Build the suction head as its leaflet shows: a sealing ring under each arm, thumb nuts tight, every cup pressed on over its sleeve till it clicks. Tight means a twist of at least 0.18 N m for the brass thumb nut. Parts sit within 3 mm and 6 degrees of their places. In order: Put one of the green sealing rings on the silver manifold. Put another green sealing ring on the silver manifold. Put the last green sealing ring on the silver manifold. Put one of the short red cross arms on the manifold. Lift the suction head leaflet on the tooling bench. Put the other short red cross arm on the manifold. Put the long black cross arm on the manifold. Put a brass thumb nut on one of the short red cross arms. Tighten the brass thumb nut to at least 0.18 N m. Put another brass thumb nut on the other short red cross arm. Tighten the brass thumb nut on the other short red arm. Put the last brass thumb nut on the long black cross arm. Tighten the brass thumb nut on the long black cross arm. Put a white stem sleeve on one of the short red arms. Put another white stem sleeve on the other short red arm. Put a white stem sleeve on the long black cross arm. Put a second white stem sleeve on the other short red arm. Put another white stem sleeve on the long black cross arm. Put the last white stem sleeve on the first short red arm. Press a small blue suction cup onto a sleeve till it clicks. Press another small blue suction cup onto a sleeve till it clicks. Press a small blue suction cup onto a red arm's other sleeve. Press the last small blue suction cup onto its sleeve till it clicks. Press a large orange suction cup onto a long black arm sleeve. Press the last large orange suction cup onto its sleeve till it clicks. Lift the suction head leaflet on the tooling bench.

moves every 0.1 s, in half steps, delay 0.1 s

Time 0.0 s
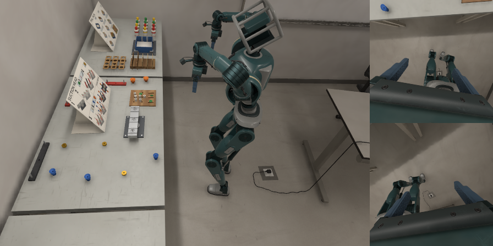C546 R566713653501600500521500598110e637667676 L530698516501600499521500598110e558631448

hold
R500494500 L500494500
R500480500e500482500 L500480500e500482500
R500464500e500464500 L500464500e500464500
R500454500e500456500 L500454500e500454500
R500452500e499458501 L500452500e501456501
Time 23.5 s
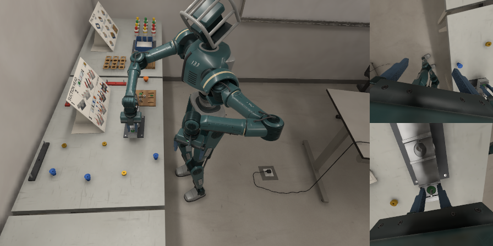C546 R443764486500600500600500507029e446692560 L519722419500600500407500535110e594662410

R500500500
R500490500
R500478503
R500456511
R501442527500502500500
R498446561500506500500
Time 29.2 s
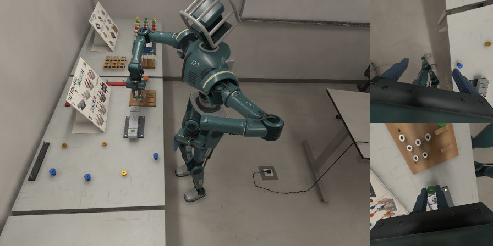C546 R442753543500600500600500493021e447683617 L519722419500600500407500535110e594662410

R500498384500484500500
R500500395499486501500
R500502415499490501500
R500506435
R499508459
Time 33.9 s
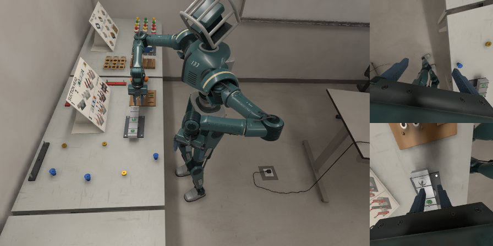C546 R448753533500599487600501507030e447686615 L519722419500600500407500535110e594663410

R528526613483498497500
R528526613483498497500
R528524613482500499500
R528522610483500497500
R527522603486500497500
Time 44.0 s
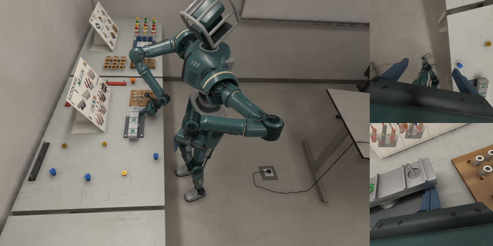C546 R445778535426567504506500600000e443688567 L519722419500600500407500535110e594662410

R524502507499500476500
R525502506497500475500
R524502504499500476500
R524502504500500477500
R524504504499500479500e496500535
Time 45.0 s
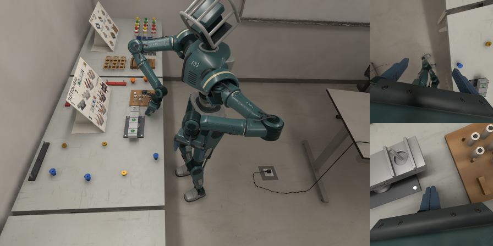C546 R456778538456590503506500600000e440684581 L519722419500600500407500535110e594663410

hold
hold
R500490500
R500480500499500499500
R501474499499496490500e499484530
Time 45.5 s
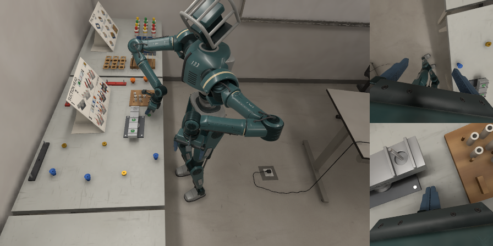C546 R457777538457590503506500600000e440683582 L519722419500600500407500535110e594663410

R506472500500494480529e498484552
R508472500501490465500
R514474497500488455500
R516476493500488455500
R516482490500490460500
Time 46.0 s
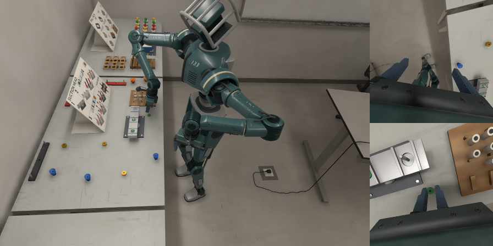C546 R459770538483599501498499600024e440676593 L519722419500600500407500535110e594662410

R511492492499494473500
R508504494500496486500
R506506497
hold
R500500500500500500500
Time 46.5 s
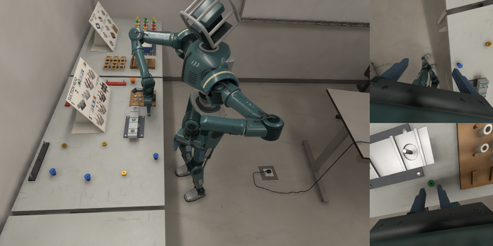C546 R461769536500600501493499600029e440673596 L519722419500600500407500535110e594662410

hold
R500502500
R500512500
R500524500
R499534501
R499538501497498500500
R499534499
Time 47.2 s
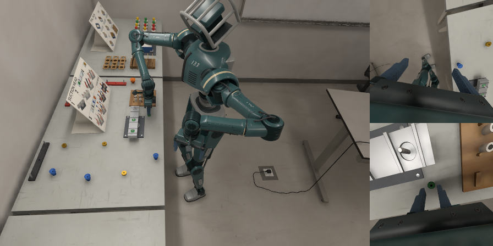C546 R461773536500600501493499600029e440676595 L519722419500600500407500535110e594662410

R500526500500500500500
R500516500
R500510500500500500497e501512504
R500506500500500500496e501510504
R500504500500500500497e501508504
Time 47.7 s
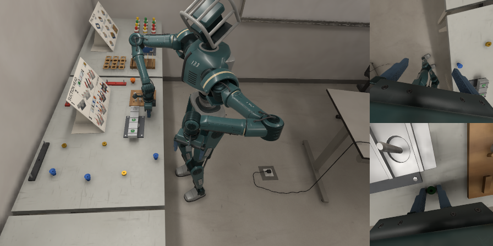C546 R461780536500600500492500600026e440681594 L519722419500600500407500535110e594662410

Re500502503
R499504499500500500497
hold
R499504499499502501497
hold
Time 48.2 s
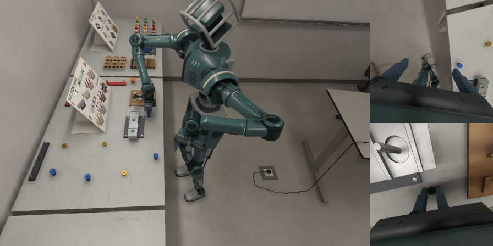C546 R461780536500600500492500600021e441681595 L519722419500600500407500535110e594662410

hold
R500494497
R500482497499502499500
R500462500499516499500
R499450501500532500500
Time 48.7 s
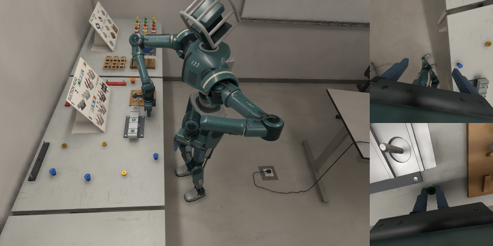C546 R461778536500600500494500600021e441681595 L519722419500600500407500535110e594662410

R497446500500548500500
R496448499500560500500
R492448497500568500500
R489448497500572500500
R486450497500572500500e501476516
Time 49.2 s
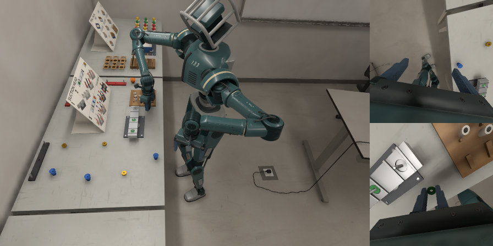C546 R460764536500600500539500592021e441675601 L519722419500600500407500535110e594662410

R479454496500572500500
R469462491499572499500
R459472490499570499500
R455484489500568500500
R453496487500562500500
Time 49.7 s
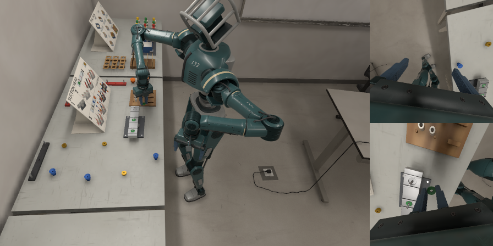C546 R454754534500600499585500553021e442671604 L519722419500600500407500535110e594663410

R455504489500550500500
R455506489500538500500
R466510491500522500500
R477512494
hold
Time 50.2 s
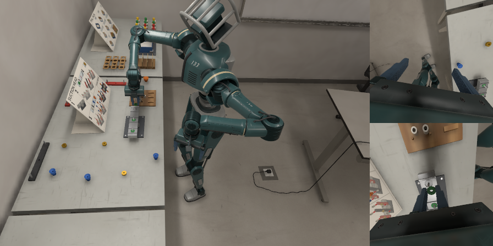C546 R441754531500600500600500508021e441673602 L519722419500600500407500535110e594663410

hold
R500500500
hold
hold
R499502501
R499506501
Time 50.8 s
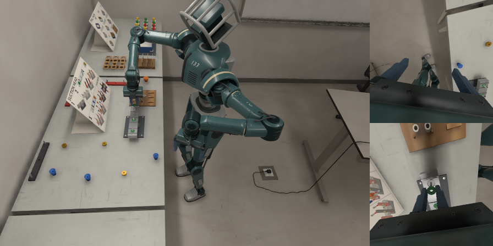C546 R440755531500600500600500508021e441674602 L519722419500600500407500535110e594663410

R499508501e499496496
R500510500
R500508500
R500510500
R499510501
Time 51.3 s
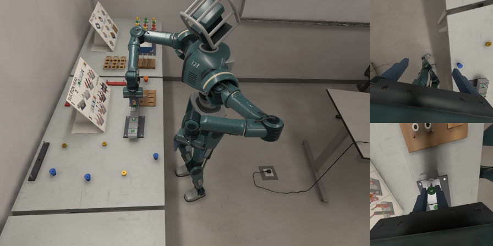C546 R440757531500600500600500508021e441674601 L519722419500600500407500535110e594663410

R500512500
R500512500
R500510500
R500510500
R500510500
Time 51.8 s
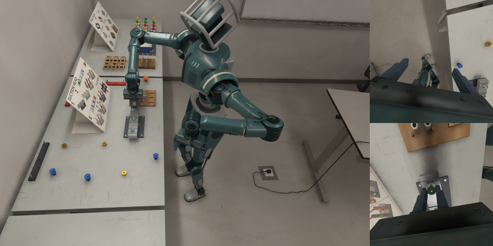C546 R440760531500600500600500508021e441675601 L519722419500600500407500535110e594663410

R500510500
R500510500
R500510500
R500510500
R500510500
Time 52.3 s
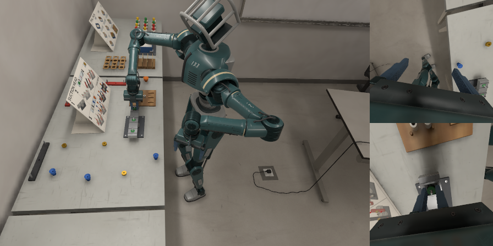C546 R440763531500600500600500508021e441677600 L519722419500600500407500535110e594663410

R500508500
R499504499
R499502499
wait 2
R500500500500502500509
hold
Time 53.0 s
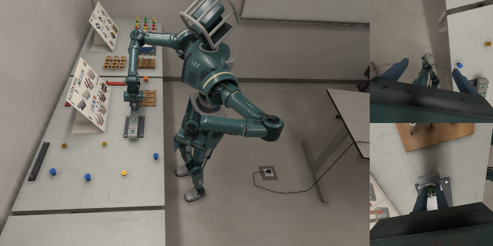C546 R440764531500600500600500508021e441678600 L519722419500600500407500535110e594663410

R500500500500500500500
hold
R500494500
R500484500
R497466506500498500512
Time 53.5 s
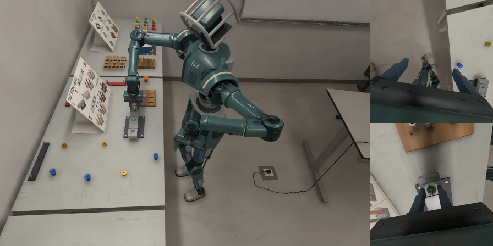C546 R440764531500600500600500507030e441678600 L519722419500600500407500535110e594663410

R491448517500494500500
R477446542500484500500
R457460573500468500500
R443482599500450500500e531480582
R438500610500436500500
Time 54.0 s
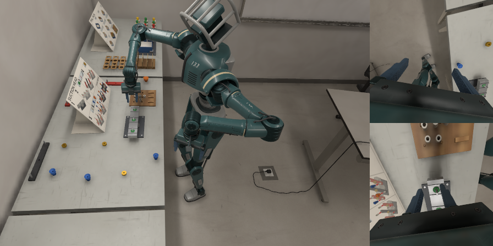C546 R435752540500600500598501520042e444672611 L519722419500600500407500535110e594663410

R435512613500428500500
R436520614501424501500
R436522614501424501500
R435522613501424501500
R433520614501424501500e524502533
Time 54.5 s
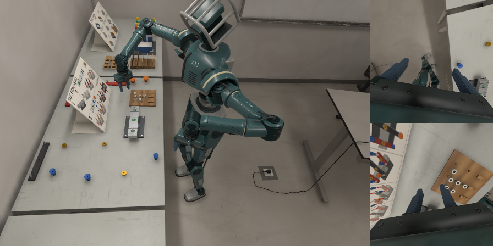C546 R417755570500600499566500575042e454672630 L519722419500600500407500535110e594663410

R435520613501424501500
R435520610501430501500
R439522606501438501500
R446520593500452503500
R456518575501472501500
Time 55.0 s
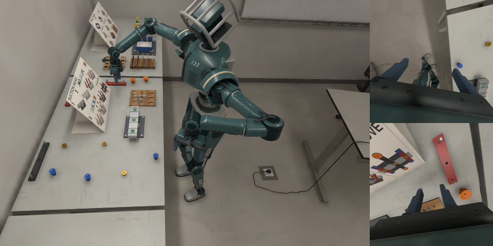C546 R400761600500600500508500600042e459674636 L519722419500600500407500535110e594662410

R469516554500486500500
R480516531500494500500
R490512516
hold
R499500501
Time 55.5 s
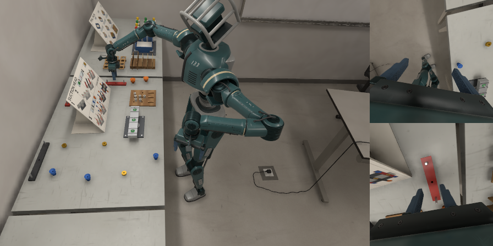C546 R393765613500600500493500600042e457678634 L519722419500600500407500535110e594662410

hold
hold
R500514500
R499530501
R499542501501498501500
R500546500
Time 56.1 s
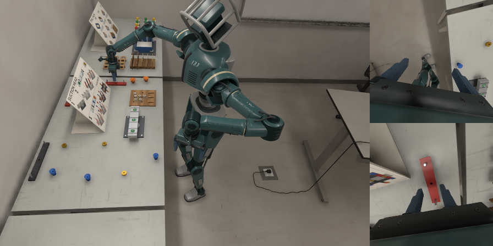C546 R392768614500600500494500600042e457679633 L519722419500600500407500535110e594662410

R500542500
R499532501
R499520499
R500512500500500500476
R500506500
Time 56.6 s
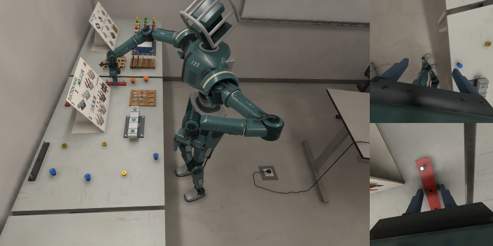C546 R392778614500600501493499600042e455684630 L519722419500600500407500535110e594662410

R500504500
hold
hold
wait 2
R500492500
R500480500e500484506
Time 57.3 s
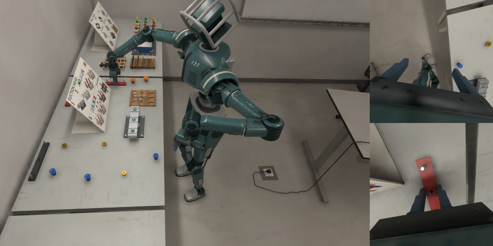C546 R392779614500600500493500600029e455684629 L519722419500600500407500535110e594662410

R501456496e506470514
R509436489
R520420469
R531416446
R544426425
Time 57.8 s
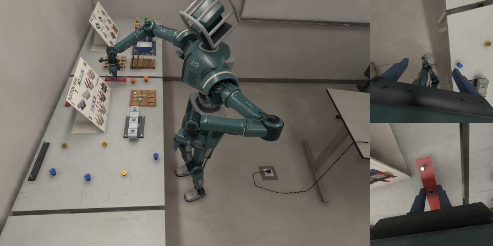C546 R393768612499600501493499600029e458677634 L519722419500600500407500535110e594663410

R554442410
R560460398
R561474394e486484483
R561486391e477488474
R562492390e472494466
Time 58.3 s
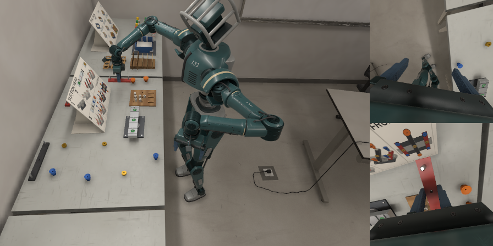C546 R408752586499600500493499600029e459671636 L519722419500600500406500535110e594662410

R564498391e466496455
R562500390e462494445
R561500391
R562500393
R560500398
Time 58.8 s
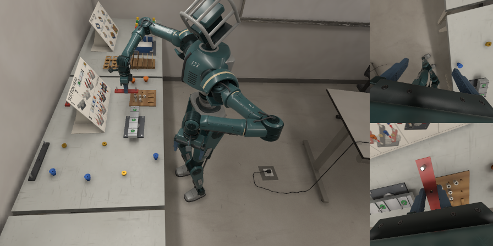C546 R425751557499600500493500600029e450669623 L519722419500600500407500536110e594663410

R554502407
R543504424500500500500
R534506441
R523508460
R511508477
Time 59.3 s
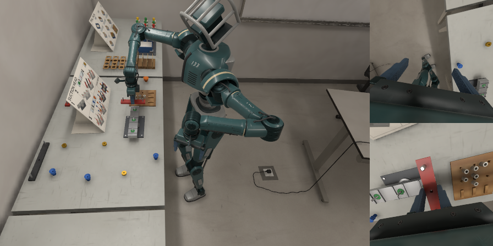C546 R438752534499600501493499600029e442671605 L519722419500600500407500535110e594663410

R504506490
hold
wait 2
R500500500
R500504500
R499506499
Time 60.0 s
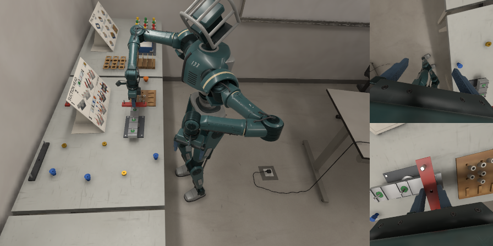C546 R440753531499600500493500600029e441672602 L519722419500600500407500535110e594663410

R499508499
R500508500
R499510501
R499510501
R500510500
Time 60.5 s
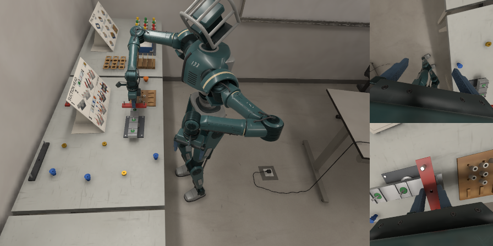C546 R439756531499600500493500600029e441673601 L519722419500600500407500535110e594663410

R500510500
R500510500
R500510500
R500510500
R500510500
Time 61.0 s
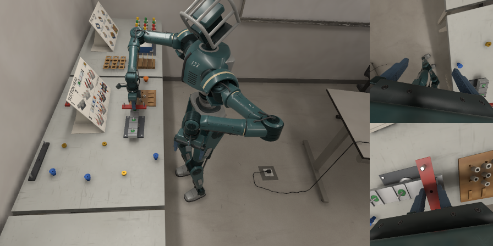C546 R439759531499600500493500600029e441675601 L519722419500600500407500535110e594663410

R500510500
R500510500
R500510500e499496493
R500510500e499496493
R500508500e500504497
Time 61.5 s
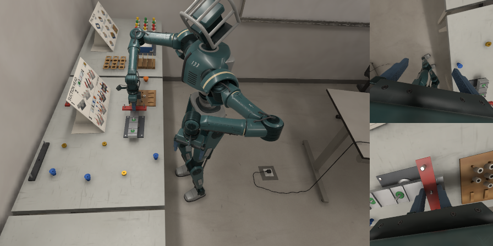C546 R439762531499600500493500600029e441676600 L519722419500600500407500535110e594663410

R500506500
hold
hold
hold
R500500500
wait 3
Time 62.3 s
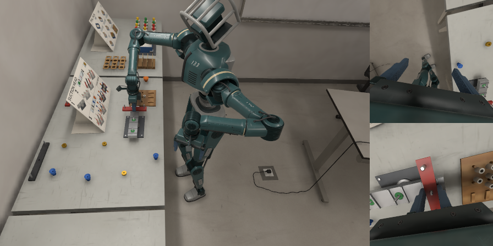C546 R439763531499600500493500600029e441676600 L519722419500600500407500535110e594662410

R500500500500500500511
R500502500
hold
hold
R500498500
R500490500
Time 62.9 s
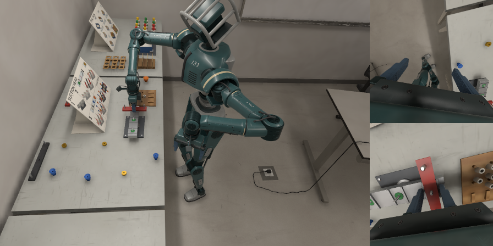C546 R439763531499600500493500600040e441676600 L519722419500600500407500535110e594662410

R500474506
R501458518
R504452541
R505460574
R508472602
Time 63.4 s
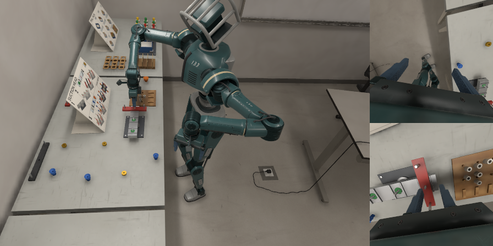C546 R440754537499600500493500600040e442672605 L519722419500600500407500535110e594662410

R510482620
R510488623
R510490623501498499500e579492608
R510488626
R510488626
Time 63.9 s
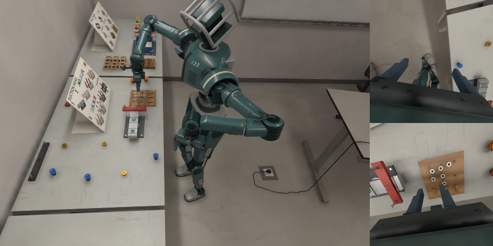C546 R442749569500600500492500600040e458669635 L519722419500600500407500535110e594662410

R511490627
R510490626
R508488624
R510488626
R508488624e609526527
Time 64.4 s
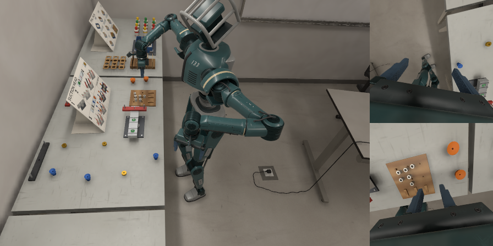C546 R445746603500600500492500600040e490674657 L519722419500600500406500535110e594662410

R508490619e596524517
R508492605e575520507
R507496586e554510503
R503500565e534510500
R501506541e520506500
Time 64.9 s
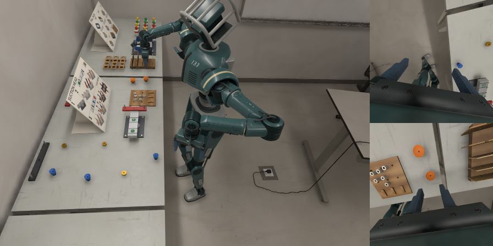C546 R447744630500600500492500600040e514679662 L519722419500600500406500535110e594662410

R501508521
R500504508
hold
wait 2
B500500501
B499498508
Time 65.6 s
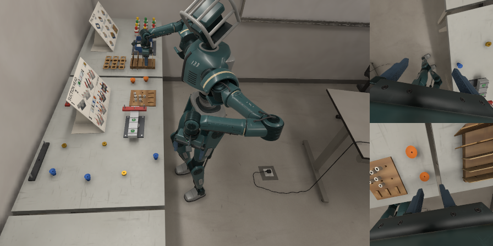C546 R447745635500600501492499600040e517680662 L519722419500600500407500535110e594662410

B499495518
B498493529
B497490538
B497488547
B497486556
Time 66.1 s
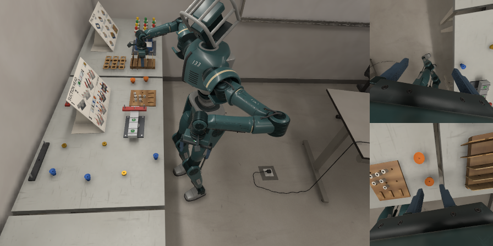C546 R439745629500600501484499599040e506680662 L528722420500600500404500528110e603662417

B496484563
B495482570
B495481574
B496480578
B496480580
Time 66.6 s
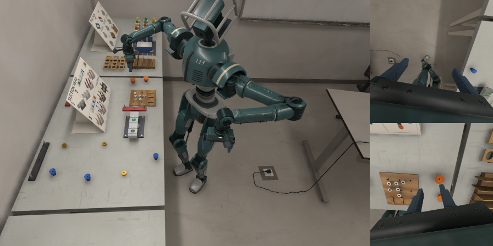C546 R419745610500600501461499592040e476680657 L555722428500600500400500504110e629662443

B496480581
B495480579
B495480577
B496481574
B496483569
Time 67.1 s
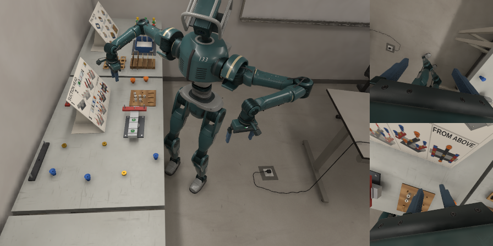C546 R400745579500600501436499576040e441680642 L584722445500600500403500475110e650662482

B496485563
B497486555
B497488547
B497490538
B498493528
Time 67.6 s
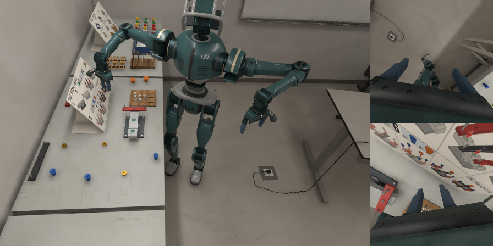C546 R393745553500600501420499560040e418680623 L602722464500600500411500454110e658662514

B499496517
B500499507
hold
hold
hold
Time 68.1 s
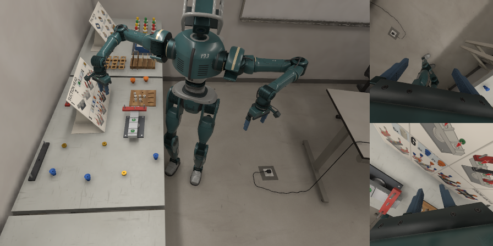C546 R392745546500600501417499555040e413680617 L606722469500600500414500449110e659662522

hold
R500490500500502500500
R500478500503506500515
R499462501506518500500
R497450503508532500500
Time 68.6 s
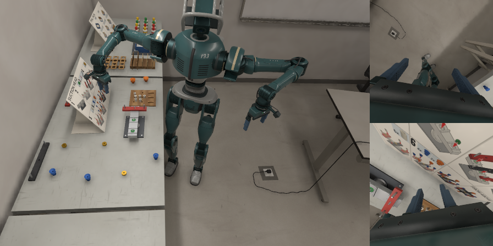C546 R392742546500600501418499557042e413680618 L606722469500600500414500449110e659662522

R494446503513548499500
R493448504517560497500e479494470
R492450503518566496500e477498466
R490450501520568494500
R489452500520568492500
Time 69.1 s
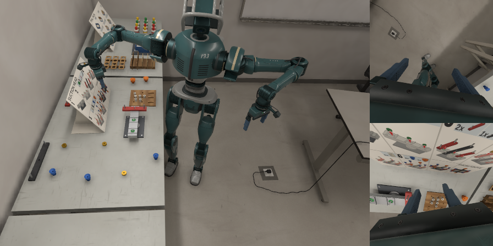C546 R390727547505599514457489590055e409678612 L606722469500600500414500449110e659662522

R486454500517568489500
R482458499516570487500
R479460496514570486500
R476462493513566484500
R473466493510564484500e489480477 Le499500501
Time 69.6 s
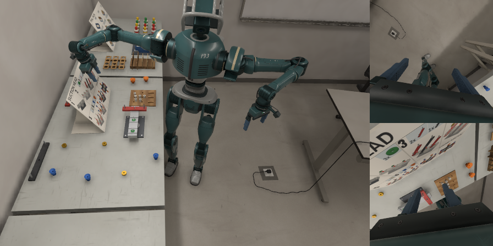C546 R386716546525595519512477597055e404675603 L606722469500600500414500449110e659662522

R469470489506564483500e492478480
R465474487504566482500e492480480 Le500502503
R459476484503568480500e493488479
R459484484503568480500
R456482482499568482500
